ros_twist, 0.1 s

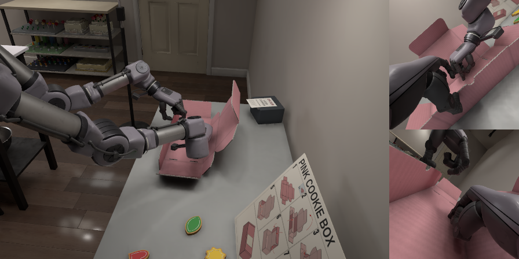R 668 6 812, 34 39 -86, 55 65 52, 0, tips 21 44 80, 20 47 124, 5 44 74, -11 40 66, -27 38 59. L 620 87 875, 18 -24 -95, -55 78 -30, 21, tips 15 -21 106, 23 -72 108, 5 -44 71, -11 -40 63, -27 -37 56. Base. Camera 108 -772 1506, 48 68 -56, 83 -56 2

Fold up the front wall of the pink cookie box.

right_twist: {linear: {x: 0.000, y: 0.000, z: 0.000}, angular: {x: 0.00, y: 0.00, z: 0.00}}
right_gripper: {position: 0.000}
right_thumb: {thumb_x: 0.000, thumb_y: 0.000, thumb_z: 0.000}
right_index: {index_x: 0.000, index_y: 0.000, index_z: 0.000}
right_middle: {middle_x: 0.000, middle_y: 0.000, middle_z: 0.000}
right_ring: {ring_x: 0.000, ring_y: 0.000, ring_z: 0.000}
right_little: {little_x: 0.000, little_y: 0.000, little_z: 0.000}
left_twist: {linear: {x: 0.058, y: -0.040, z: -0.041}, angular: {x: -0.04, y: -0.07, z: 0.00}}
left_gripper: {position: 0.017}
left_thumb: {thumb_x: -0.003, thumb_y: -0.011, thumb_z: -0.002}
left_index: {index_x: 0.000, index_y: 0.000, index_z: 0.000}
left_middle: {middle_x: 0.000, middle_y: 0.000, middle_z: 0.000}
left_ring: {ring_x: 0.000, ring_y: 0.000, ring_z: -0.010}
left_little: {little_x: -0.001, little_y: 0.000, little_z: -0.017}
cmd_vel: {linear: {x: 0.000, y: 0.000}, angular: {z: 0.00}}
